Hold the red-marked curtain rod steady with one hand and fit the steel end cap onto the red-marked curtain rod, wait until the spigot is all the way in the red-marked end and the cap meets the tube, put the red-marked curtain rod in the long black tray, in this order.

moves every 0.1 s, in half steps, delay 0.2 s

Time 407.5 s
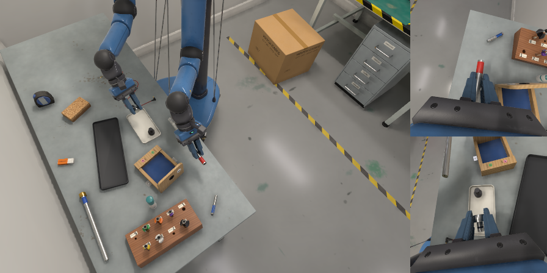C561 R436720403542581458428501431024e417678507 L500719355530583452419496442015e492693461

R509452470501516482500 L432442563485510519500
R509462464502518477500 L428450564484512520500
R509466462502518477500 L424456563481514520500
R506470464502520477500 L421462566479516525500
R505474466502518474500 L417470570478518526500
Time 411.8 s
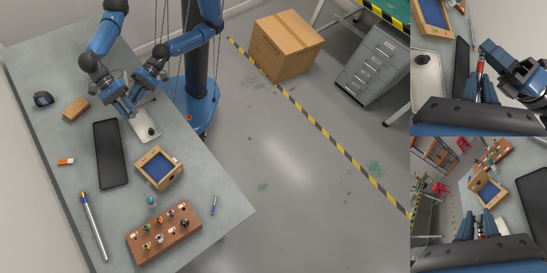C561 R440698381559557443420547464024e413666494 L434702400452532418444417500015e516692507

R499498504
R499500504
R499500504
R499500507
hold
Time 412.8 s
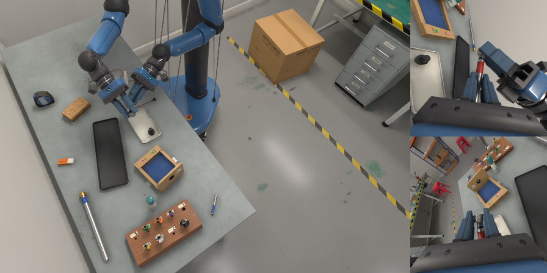C561 R439698383559557443420547464024e413668496 L434702400452532418444417500015e516692507

R496502516
R495502517
R496502516
R496504516
R495504517
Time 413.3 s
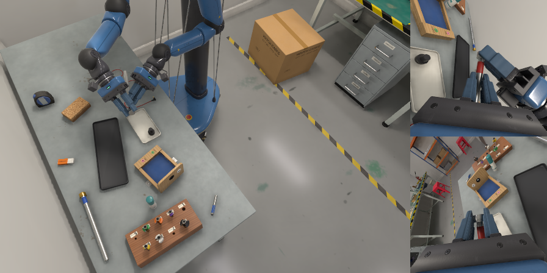C561 R438699386559557442419547464024e413671499 L434702401452532419444417501015e516692507

R493504519
R496504516
hold
hold
hold
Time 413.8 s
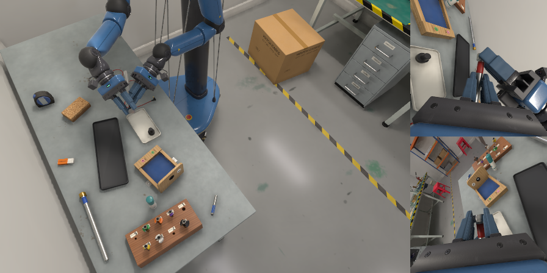C561 R438699388559556442419547464024e413673501 L434702401451533419444417501015e516691507

R499502504
R501500496
R503498491
R503498491
R503498494
hold
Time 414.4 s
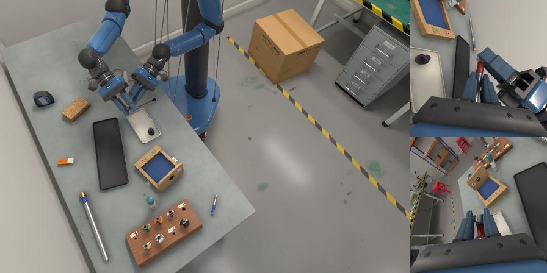C561 R438699386559557443420547464024e413671499 L434702400452533418444417500015e515692507

hold
R500498500
R500498503500502500522 L500498503
hold
hold
R500500500
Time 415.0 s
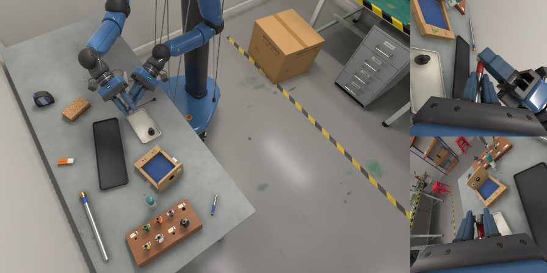C561 R438699386559557443419547464024e413671499 L434702400452532419444417500015e515692507

hold
hold
R499496501
R494484497
R486468492 L500498497501500499500
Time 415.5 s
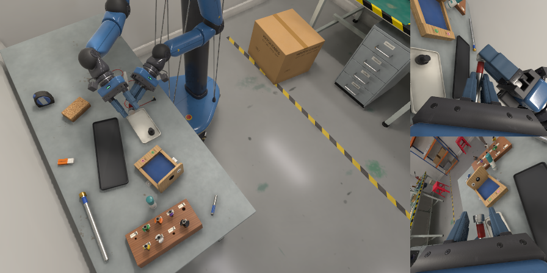C561 R438699386559557443419547465046e413671499 L434702400452532418444417500015e515692507

R478444482497498506500 L492498482503498491500
R474424475495498514500 L486498462508496483500
R477412472492500526500 L479500441513494471500
R481410471490500534500 L473502427517494464500
R487408473488498541500 L471502423517494461500
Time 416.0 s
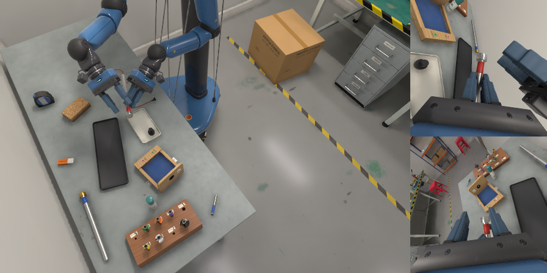C561 R432680381551562440414534462046e412665493 L430702390461546420430429493015e507695497

R487406479490500546500 L473504424517494461500
R487404488494502544500 L474506426519494463500
R487408493497504541500 L474508426520494464500
R489426497499506533500 L473514424520494464500
R493448502501506520500 L473520424520494464500
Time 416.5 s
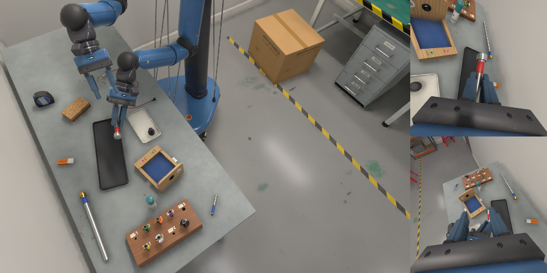C561 R429656376525572436408498462046e417653484 L423704370484567428412457479015e482694468

R494474503500502511500 L474528426520494464500
L473538430520496467500
R501500501500500500500 L476552441518496473500
L483562454514496480500
L489558473508500488500
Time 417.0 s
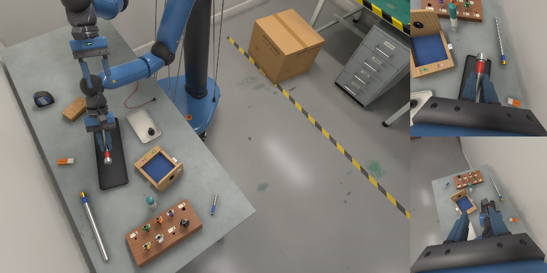C561 R427650376516575435408488464046e419649482 L416714350512581442405493470015e461679444

L495544490504500496500
L500526500
hold
hold
hold
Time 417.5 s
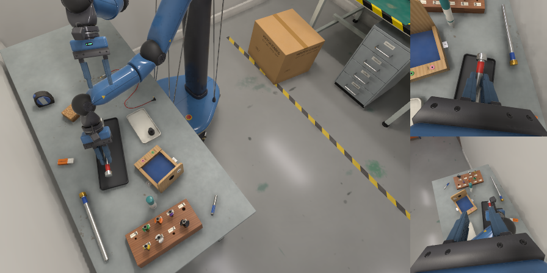C561 R428650376516575435408488464046e419649482 L415724346518582446405500468015e457674439

L497524503
L497548506
R500500500 L497556506
L499552504500502500500
L500536503
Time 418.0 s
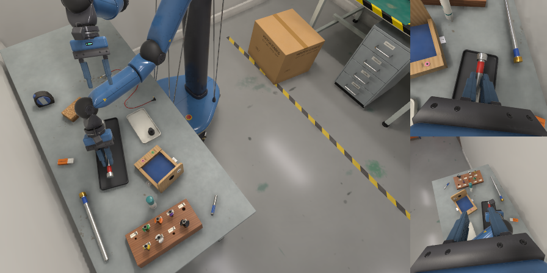C561 R428650376516575435408488464046e419649482 L414733347518582446405500468015e456674439

L500518503
hold
L501500501
hold
hold
L500500500499500499525
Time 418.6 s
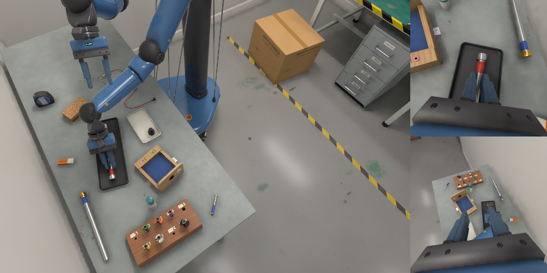C561 R428650376516574435408488464046e419649482 L414739347517582446405500469015e455673438

hold
hold
hold
hold
hold
L500494503
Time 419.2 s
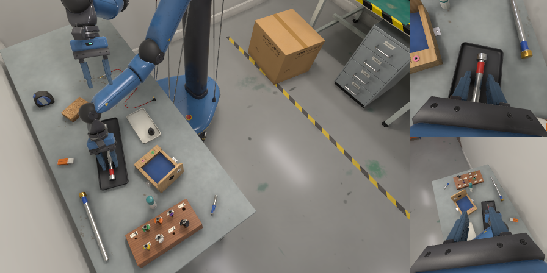C561 R428650376516575435408488464046e419649482 L414739347518582446405500469040e455673438

L499480507
L496462513
L495442520
L494426524
L492422528
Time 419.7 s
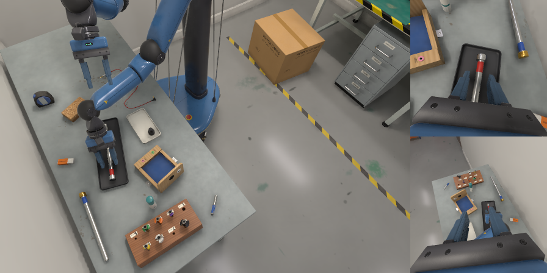C561 R428650376516575435408488464046e419649482 L414733349517582446405500469040e457676441

L492424526
L493442519
L495460514
L497478506
hold
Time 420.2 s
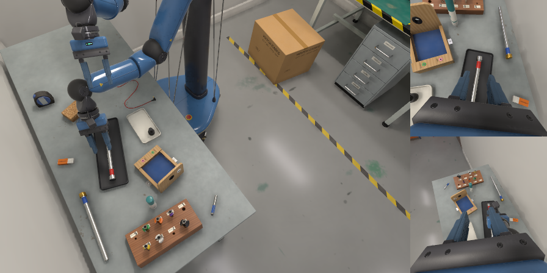C561 R428650377516574435408488464046e419649482 L412714355517582445405500469040e457678444

L500498500
hold
hold
hold
hold
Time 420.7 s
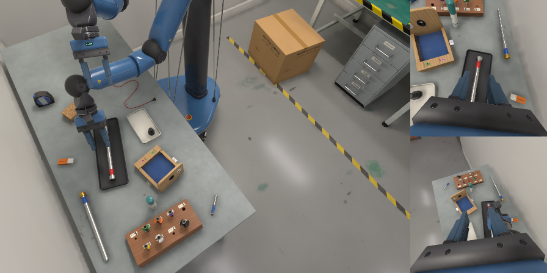C561 R428650376516575435408488464046e419649482 L412712356518582446405500469040e456677444

hold
hold
hold
hold
hold
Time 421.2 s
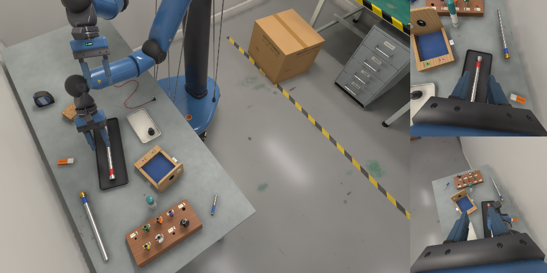C561 R428650376516575435408488464046e419649482 L412712356518582446405500469040e456677444

hold
hold
hold
hold
hold
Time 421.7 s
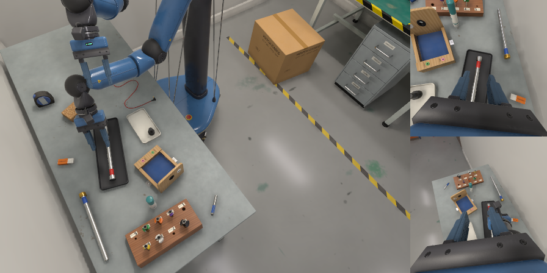C561 R428650376516575435408488464046e419649482 L412712356518582446405500469040e456677444

hold
hold
hold
hold
hold
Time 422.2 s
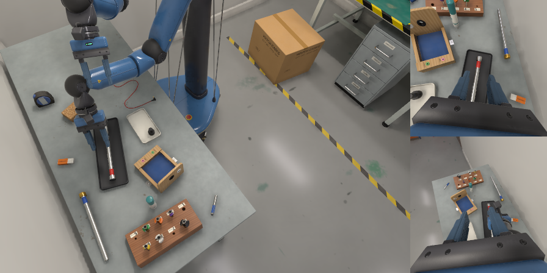C561 R428650376516575435408488464046e419649482 L412712356518582446405500469040e456677444

done
